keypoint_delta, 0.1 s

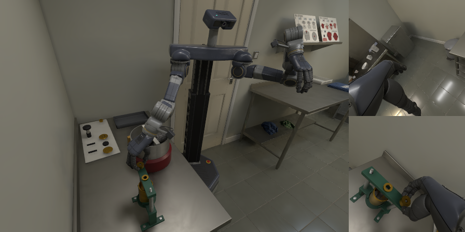R -120 517 493, 0 100 0, -79 0 -61, 20, tips 10 29 124, 25 63 125, 7 65 125, -10 43 56, -22 42 51. L 553 236 743, 0 100 0, -12 0 99, 96, tips 15 12 123, 21 -106 124, 4 -106 125, -13 -107 122, -28 -104 102. Base. Camera 734, 2 49 87, 100 -4 0

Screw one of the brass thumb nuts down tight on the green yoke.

R499500501488500491511500509t508518495i498492498m499491497r500500500l500500500 L500500500 B500500500
